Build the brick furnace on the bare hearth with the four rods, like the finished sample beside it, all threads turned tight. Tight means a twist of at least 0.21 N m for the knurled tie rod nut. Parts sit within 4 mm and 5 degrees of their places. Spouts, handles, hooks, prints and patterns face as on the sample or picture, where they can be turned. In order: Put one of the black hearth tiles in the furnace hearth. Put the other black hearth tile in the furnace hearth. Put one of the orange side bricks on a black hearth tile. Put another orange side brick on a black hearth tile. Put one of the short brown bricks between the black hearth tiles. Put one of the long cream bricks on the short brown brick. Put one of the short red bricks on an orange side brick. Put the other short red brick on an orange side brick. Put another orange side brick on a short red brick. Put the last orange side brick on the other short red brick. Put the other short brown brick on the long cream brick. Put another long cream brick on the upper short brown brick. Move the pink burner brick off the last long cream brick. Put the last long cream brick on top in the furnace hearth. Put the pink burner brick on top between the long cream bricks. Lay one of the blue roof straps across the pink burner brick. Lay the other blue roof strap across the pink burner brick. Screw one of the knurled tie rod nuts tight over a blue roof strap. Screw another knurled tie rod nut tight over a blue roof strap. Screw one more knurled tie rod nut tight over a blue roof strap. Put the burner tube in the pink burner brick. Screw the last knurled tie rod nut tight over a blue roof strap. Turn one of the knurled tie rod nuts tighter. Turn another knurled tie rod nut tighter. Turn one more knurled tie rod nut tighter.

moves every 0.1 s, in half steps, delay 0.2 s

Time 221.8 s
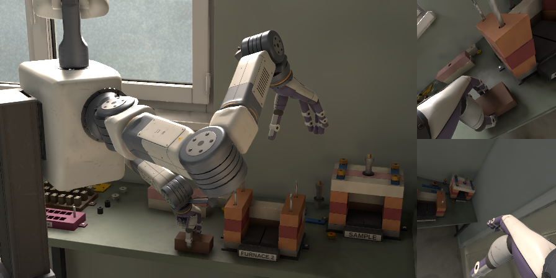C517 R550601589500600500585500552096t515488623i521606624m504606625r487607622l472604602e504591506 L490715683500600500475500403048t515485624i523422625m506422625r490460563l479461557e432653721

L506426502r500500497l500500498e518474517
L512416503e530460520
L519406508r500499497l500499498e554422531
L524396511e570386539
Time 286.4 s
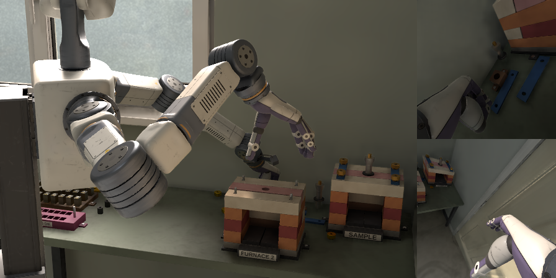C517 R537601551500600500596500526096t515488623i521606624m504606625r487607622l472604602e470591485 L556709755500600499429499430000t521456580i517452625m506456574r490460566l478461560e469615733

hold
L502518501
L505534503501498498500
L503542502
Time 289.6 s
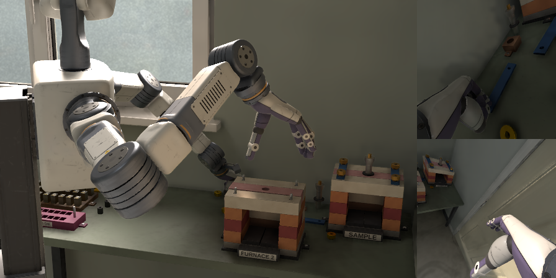C517 R537601551500600500596500526096t515488623i521606624m504606625r487607622l472604602e470591485 L526719764500600500429500429000t521456580i517452625m506456574r490460566l478461560e449614748

L500458500
L500474500
L501490498
hold
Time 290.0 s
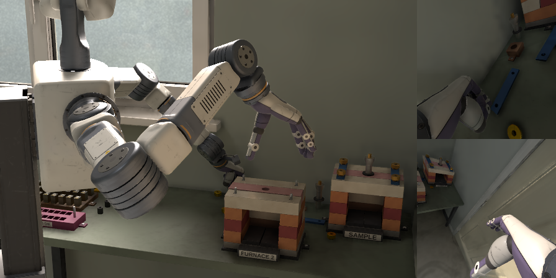C517 R537601551500600500596500526096t515488623i521606624m504606625r487607622l472604602e470591485 L526711764501600500429501429000t521456580i517452625m506456574r490460566l478461560e446608750

hold
Lt500500502i500497501
Lt499502518i498483504
Lt496519538i497463503
Lt495542541i498454500l501500500
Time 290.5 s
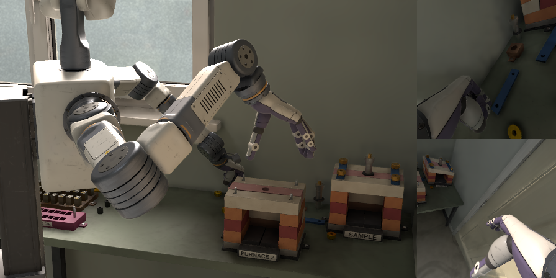C517 R537601551500600500596500526096t515488623i521606624m504606625r487607622l472604602e470591485 L526711764500600500429500429000t521456580i517452625m506456574r490460566l478461560e446607751

Lt495552524i500458495
Lt498537506i501474495
Lt499518498
Lt500507498
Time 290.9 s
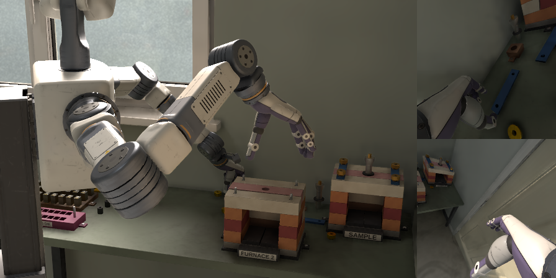C517 R537601551500600500596500526096t515488623i521606624m504606625r487607622l472604602e470591485 L526710764500600500429500429046t516493625i515407627m506456574r490460566l478461560e446608751

hold
hold
L506500499500494500500t500493501i500505501
L512502496500486500500t500484500i500512501
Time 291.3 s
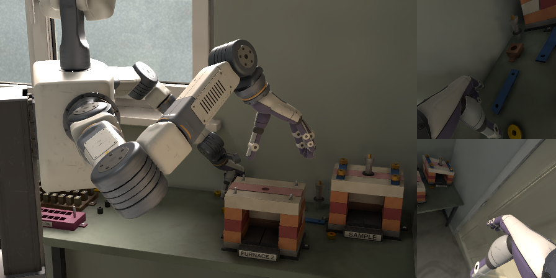C517 R537601551500600500596500526096t515488623i521606624m504606625r487607622l472604602e470591485 L526710764500600500429500429070t515511623i515396624m506456574r490460566l478461560e446608751

L522504493500478500500t500483497i500512501
L527506491500472500500t500486491i500508499
L532506492502466501500t500487484i499509489
L534506491502464501500t501489486i500511484
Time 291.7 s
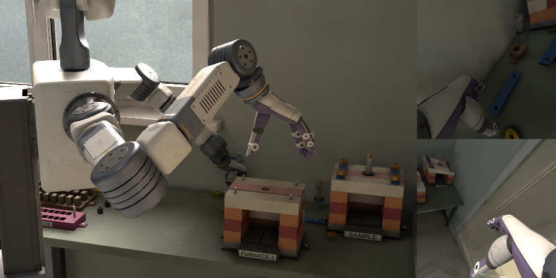C517 R537601551500600500596500526096t515488623i521606624m504606625r487607622l472604602e470591485 L528711764501600500435501424050t515497623i515408626m506456574r490460566l478461560e448609749

L535506490500464500500t501490491i501510484
L534508491500464500500t500497497i502509491
L532508492500466500500t500497500i500503497
L529508493500470500500t500498500i500504499
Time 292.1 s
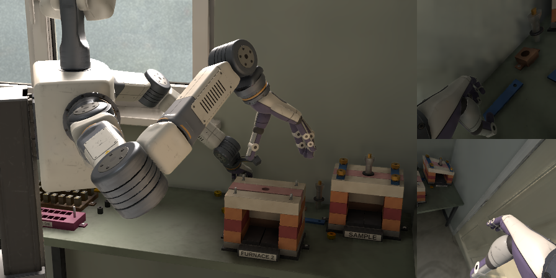C517 R537601551500600500596500526096t515488623i521606624m504606625r487607622l472604602e470591485 L534712762500600501452501412030t516484608i515420613m506456574r490460566l478461560e457613743

L518516495500480500500t500496499i500504499m500500499r500500499
L509520497500490500500t500499500i500502500m500501500r500500499
L501516498t500496499i501505499m500500499r500500499l500500499
L500506500t500501500i500499500m500500501r500500501l501500500
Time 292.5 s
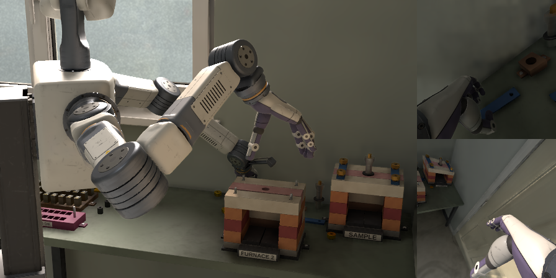C517 R537601551500600500596500526096t515488623i521606624m504606625r487607622l472604602e470591485 L540714761500600500473500404023t516479607i516426608m506456574r490460566l478461560e465618736

Lr500500501
hold
hold
L502514501
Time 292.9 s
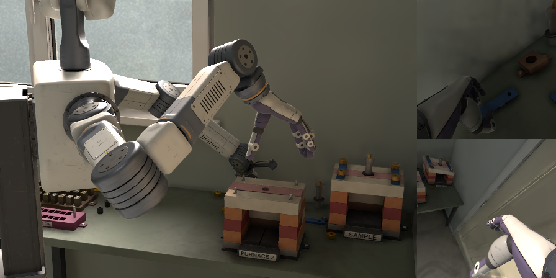C517 R537601551500600500596500526096t515488623i521606624m504606625r487607622l472604602e470591485 L540716760500600500476500403020t516478606i517428607m506456574r490460566l479461559e466619735

L502528501
L500536500
L500534500
L500532500
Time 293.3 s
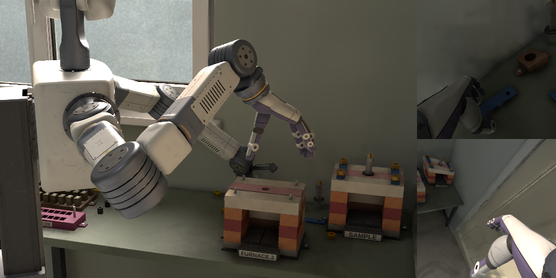C517 R537601551500600500596500526096t515488623i521606624m504606625r487607622l472604602e470591485 L540720760500600500475500403022t516479606i517427607m506456575r490460566l479461560e467621733

L500526500
L499516502
hold
Li500500501
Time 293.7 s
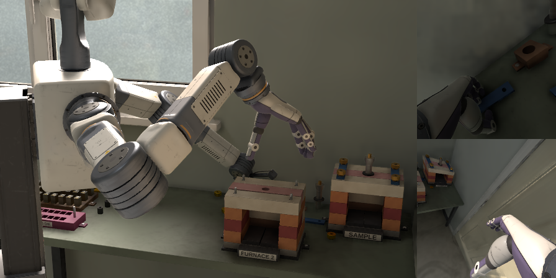C517 R537601551500600500596500526096t515488623i521606624m504606625r487607622l472604602e470591485 L540725761500600500476500403022t516479606i517428607m506456575r490460566l479461560e468626729

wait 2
Lt501495500i500504501
hold
Li501504501
L499504497i500504500
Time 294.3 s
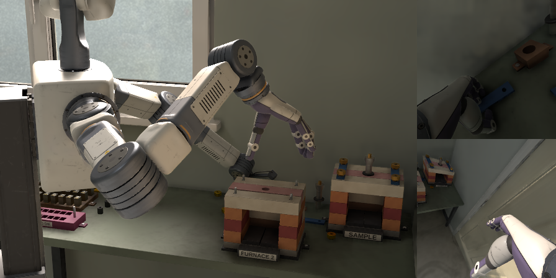C517 R537601551500600500596500526096t515488623i521606624m504606625r487607622l472604602e470591485 L540725761500600500476500403021t516478606i517428607m506456575r490460566l479461560e468627729

Li500504501
Lt499503501i500504501
Li501504501
Lt500503500i501505500
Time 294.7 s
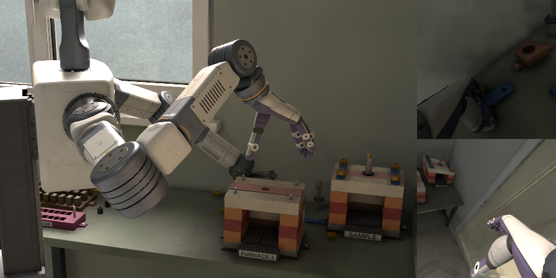C517 R537601551500600500596500526096t515488623i521606624m504606625r487607622l472604602e470591485 L540725761500600500476500403014t517474606i517433607m506456575r490460566l479461560e468627729

Lt500497499i500501499m500500499r500500499
Lt501493498i500503498m500500497r500500497l500500498
Lt501490497i501506497l500500497
Lt501492498i501507497m500500497r500500497
L500498500t501492498i502509497m500500497r500500497l501500497
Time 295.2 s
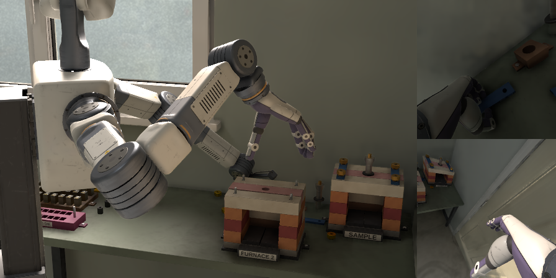C517 R537601551500600500596500526096t515488623i521606624m504606625r487607622l472604602e470591485 L540725761500600500476500403013t517474606i518436607m506456574r490460565l479461559e468627729

L500486500m500500497r500500497
L500476500i502510496m500500497r500500497l501499498e500474514
L501468498t500492496m500500497r500500497l500500498
L497462493500504500500
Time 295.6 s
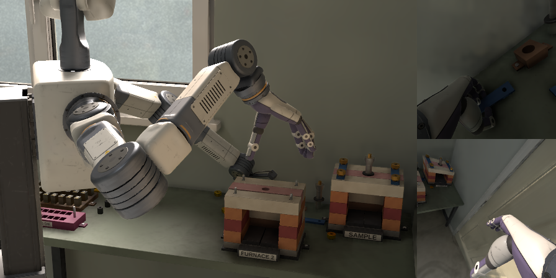C517 R537601551500600500596500526096t515488623i521606624m504606625r487607622l472604602e470591485 L540725760500600500475500403011t517472607i518436608m506456570r490460561l479461555e468626730

L496452488500510500500m500500497r500499497l500500498
L495434478500518500500
L491414466500526500500m500500497
L491400456500532500500m500499498r500499499l500499499e459424552
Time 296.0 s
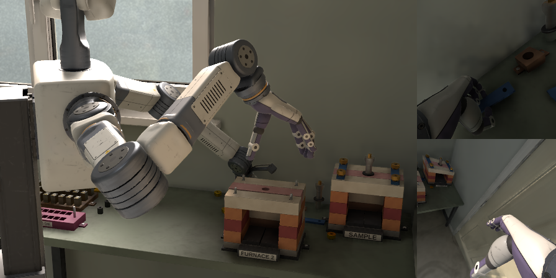C517 R537601551500600500596500526096t515488623i521606624m504606625r487607622l472604602e470591485 L540719760500600500474500404011t517472607i518436608m506456567r490460559l479461553e466619735

L488394449500536500500e455424547
L488400445499540502500e452434540
L487408444499542502500m500499499r499499499l500499499e458444532
L488422445499542502500
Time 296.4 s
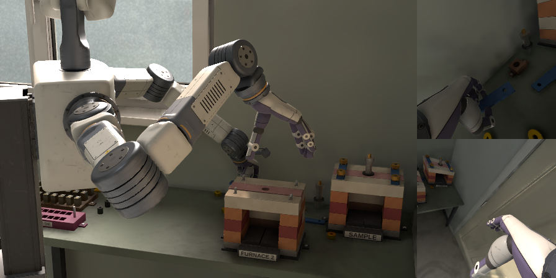C517 R537601551500600500596500526096t515488623i521606624m504606625r487607622l472604602e470591485 L538699751500600501454501411012t517472607i518436608m506455563r490459557l478460552e458606744

L487432446500540500500
L488442445498540499500
L488444445498540499500
L488446445499542502500
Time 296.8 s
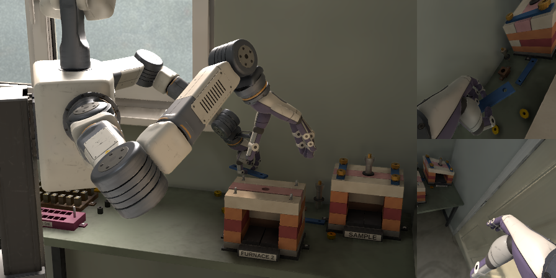C517 R537601551500600500596500526096t515488623i521606624m504606625r487607622l472604602e470591485 L536683740500600501431501428012t517472607i518436608m506455562r490458556l478459551e450596750

L488448445499540502500e475470510
L490448446500540500500e478470507
L488446445500542500500e476472508
L487448446500540500500e480476506
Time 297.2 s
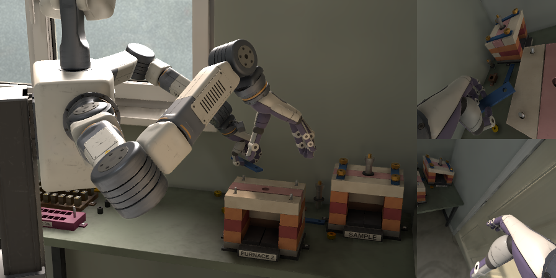C517 R537601551500600500596500526096t515488623i521606624m504606625r487607622l472604602e470591485 L533672729500600501413500450012t517472607i518436608m506455562r490458556l478459551e444591753

L487452446500540500500e483476503
L488464445497540501500
L488480445499540502500
L487502446500540500500
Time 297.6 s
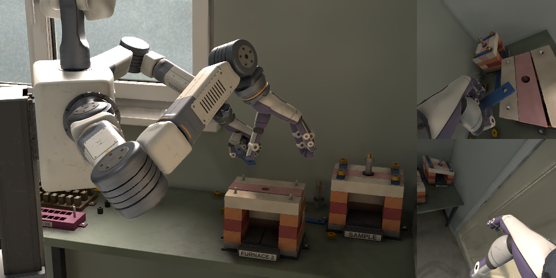C517 R537601551500600500596500526096t515488623i521606624m504606625r487607622l472604602e470591485 L531663720500600501404501473012t517472607i518436608m506455562r490458556l478459551e440586754

L487522446500540500500
L487540446499540502500
L489548447500540500500
L491550458498532499500
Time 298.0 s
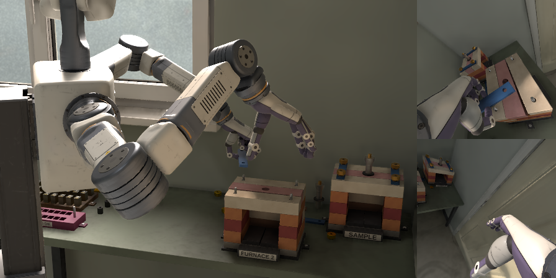C517 R537601551500600500596500526096t515488623i521606624m504606625r487607622l472604602e470591485 L529662707500600501400500504012t517472607i518436608m506455562r490458556l478459551e440585754

L493542474498520499500e519512493
L496530488
hold
hold
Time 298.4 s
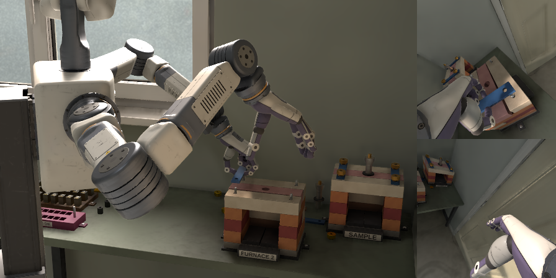C517 R537601551500600500596500526096t515488623i521606624m504606625r487607622l472604602e470591485 L527670699500600500403500525012t517472607i518436608m506455562r490458556l478459551e444588752

hold
hold
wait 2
L502502501
L502506501497500501500
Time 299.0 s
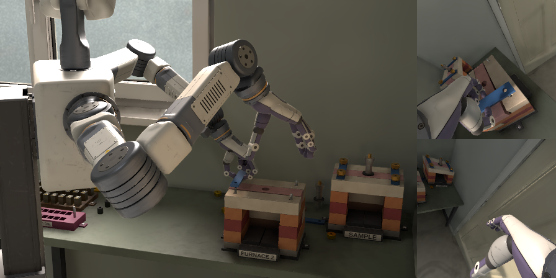C517 R537601551500600500596500526096t515488623i521606624m504606625r487607622l472604602e470591485 L527673699501600500404501527012t517472607i518436608m506455562r490458556l478459551e445589752

L500508500
L500508500
hold
hold
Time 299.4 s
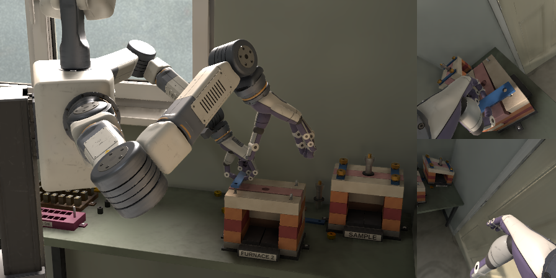C517 R537601551500600500596500526096t515488623i521606624m504606625r487607622l472604602e470591485 L527674699500600499404501527012t517472607i518436608m506455562r490458556l478459551e445589752

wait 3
L498496499
L497494501501500498500
L497496501
L498502499
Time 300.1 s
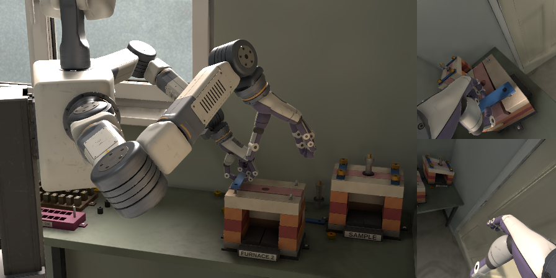C517 R537601551500600500596500526096t515488623i521606624m504606625r487607622l472604602e470591485 L527675699500600499404501527012t517472607i518436608m506455562r490458556l478459551e445590752

hold
L500502500
hold
hold
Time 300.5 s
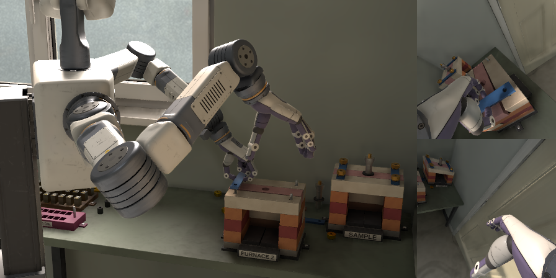C517 R537601551500600500596500526096t515488623i521606624m504606625r487607622l472604602e470591485 L527675699501600499404501527012t517472607i518436608m506455562r490458556l478459551e445590752

hold
L500500500
L500502500
L500504500
L500504500
hold
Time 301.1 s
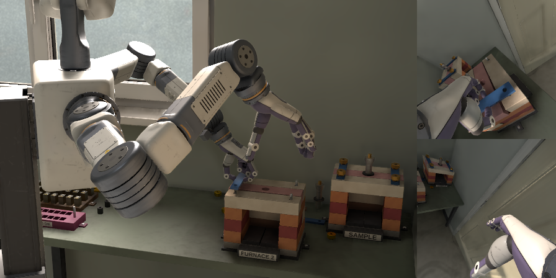C517 R537601551500600500596500526096t515488623i521606624m504606625r487607622l472604602e470591485 L527676699501600499404501527012t517472607i518436608m506455562r490458556l478459551e445591752

hold
L498500499
hold
hold
L500506500
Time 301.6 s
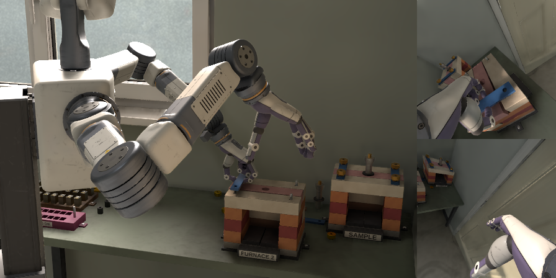C517 R537601551500600500596500526096t515488623i521606624m504606625r487607622l472604602e470591485 L527676699501600499404501527012t517472607i518436608m506455562r490458556l478459551e445591752

L500512500
L500516500
L500514500
L500510500
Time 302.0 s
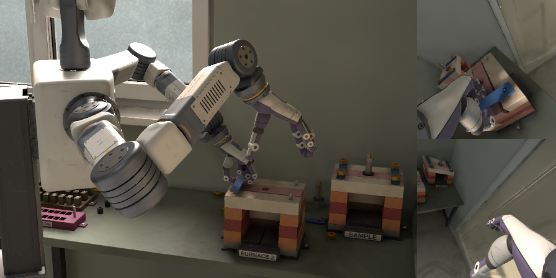C517 R537601551500600500596500526096t515488623i521606624m504606625r487607622l472604602e470591485 L527678699501600499404501527012t517472607i518436608m506455562r490458556l478459551e445592752

hold
Lt499493497r500499500
hold
hold
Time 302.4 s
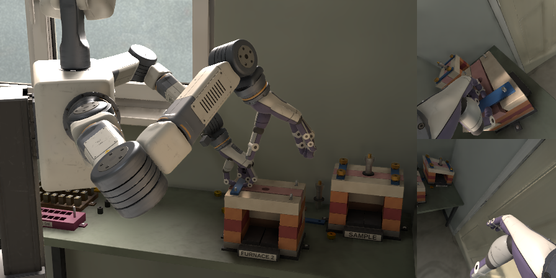C517 R537601551500600500596500526096t515488623i521606624m504606625r487607622l472604602e470591485 L527680699501600499404501527012t517472607i518436608m506455562r490458556l478459551e446593752

Lt500496498i501505497
Lt501500500i500501500r500501500
Lt500502500i500498500
Lt500505501i500496500
Lt499508501i499492499m500501503r500501502l500501501
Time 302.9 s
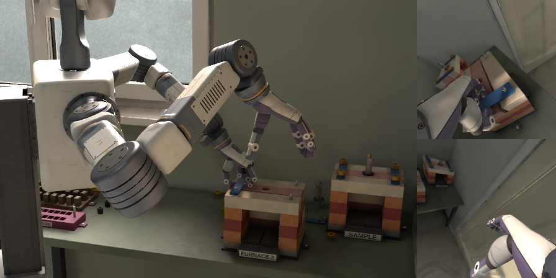C517 R537601551500600500596500526096t515488623i521606624m504606625r487607622l472604602e470591485 L527680699501600499404501527012t517472607i519435608m506455562r490457556l478459551e446593752

Lt499506500m500502507l501502505
Lm500502507r500501506l500501504
Lt500501499i499499500m500501507r500501504l500501503
L500500500t500499499m500500505l500500502
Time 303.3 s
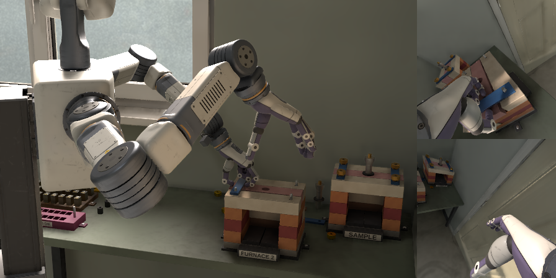C517 R537601551500600500596500526096t515488623i521606624m504606625r487607622l472604602e470591485 L527680699501600499404501527021t517478608i518429608m506455564r490459557l478459551e446593752

L500498500i499501500r500500502
L500488500m500500502r500500502l501500502
L500470500m500500501r500500502
L500458500r500500502l501500502
